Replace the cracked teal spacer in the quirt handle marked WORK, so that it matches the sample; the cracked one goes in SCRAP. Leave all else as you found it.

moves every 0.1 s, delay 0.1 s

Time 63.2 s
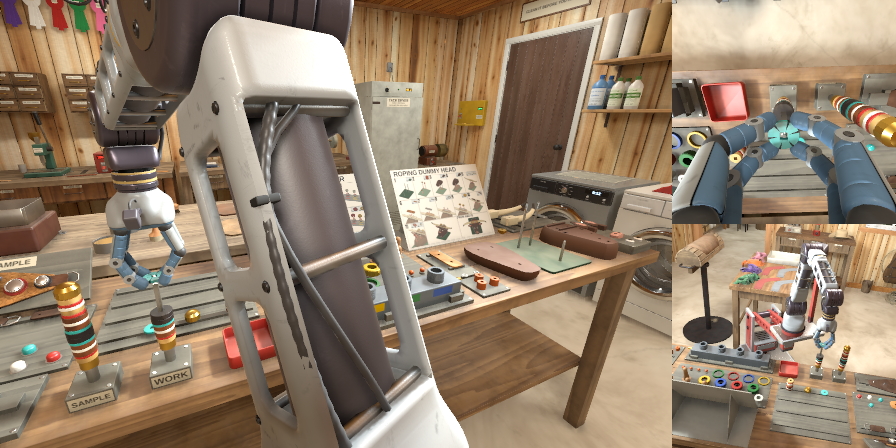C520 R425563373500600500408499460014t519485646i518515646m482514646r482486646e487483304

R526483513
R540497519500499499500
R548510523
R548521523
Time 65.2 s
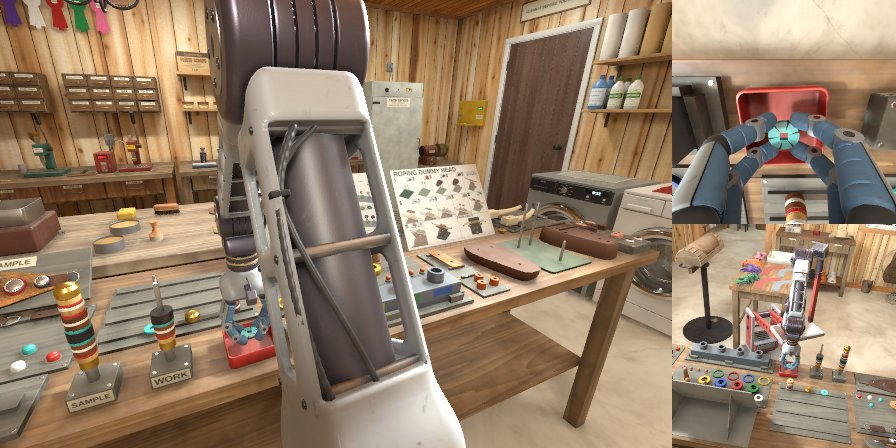C520 R458607389500600499409500458013t518485646i518514646m482514645r482486645e491488320

R500508500t500501500i500499500m500499500r500501500
R500504500t500499500i500501500m500501500r500499500
hold
Rt500499500i500501500m500501500r500499500
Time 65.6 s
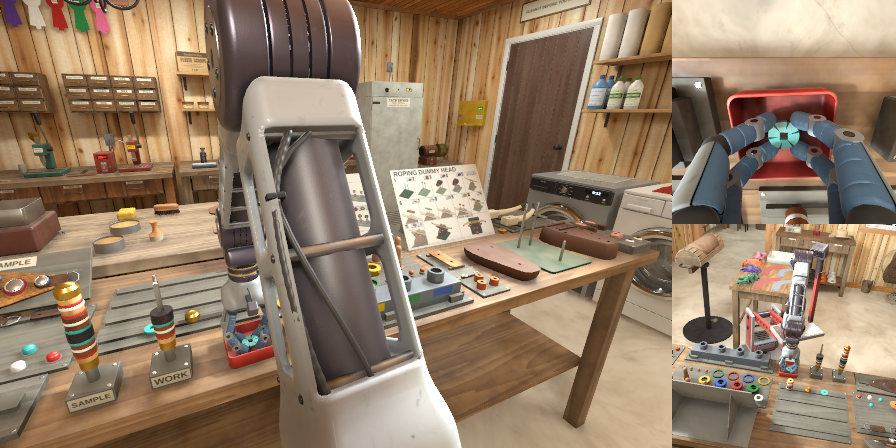C520 R458611389500600499409499458015t519485646i518515646m482515646r482485646e490489322

Rt500499500i500501500m500501500r500499500
Rt500497500i500503500m500503500r500497500
Rm500503500
Rm500503500
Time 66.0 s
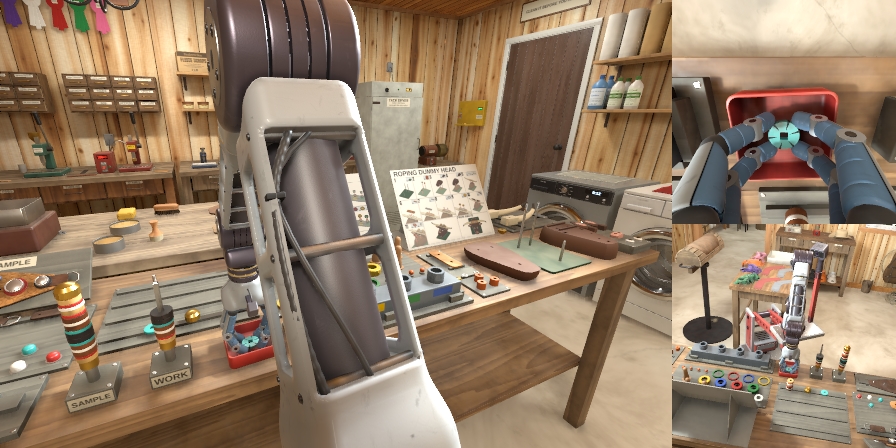C520 R458611389500600500409500458018t519483646i518517646m482516646r482484646e490489322

Rt500499500i500502500
Rt500499500r500498500
R500497500t500497501i500503501m500503501r500496501
R500486500t500494501i500506501m500507501r500493501
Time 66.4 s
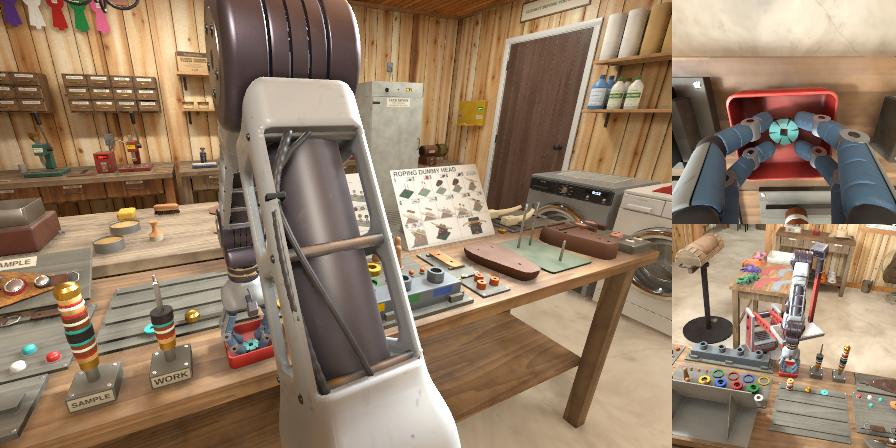C520 R458611389500600500409500458023t519480646i518520646m482519646r482481646e490489322

R499476500t500492500i500508500m500508500r500492500
R496471500m500506500r500494500
R488473502r500496500
R474483505
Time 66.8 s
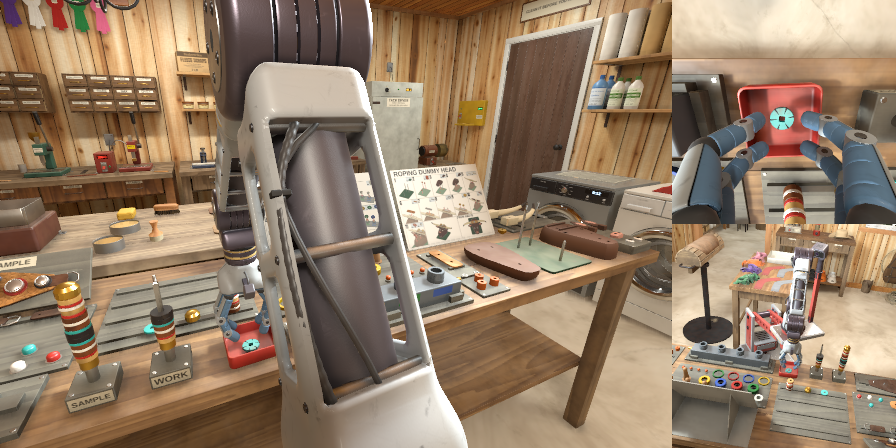C520 R457601389500600500409500458038t519472647i518527646m482527646r482474646e492487318

R461495508m500501500
R452500509500501500500
R448500510500501500500
R446500510
